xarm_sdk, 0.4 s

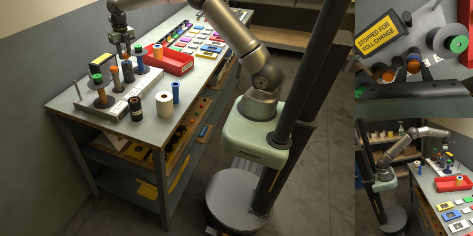R 685 5 1047, 0 0 -100, -42 -91 0, 34. Base. Camera 21 812 1546, 32 -67 -67, -91 -42 -1
arm.set_servo_cartesian([684.6, 4.6, 1046.8, -179.9, 0.0, -24.6])
arm.set_gripper_position(265)
base.move(0.0, 0.0, 0.0)

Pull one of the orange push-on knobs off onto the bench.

arm.set_servo_cartesian([682.4, 4.2, 1053.6, -179.9, 0.1, -24.6])
arm.set_gripper_position(185)
base.move(0.0, -0.2, 0.0)
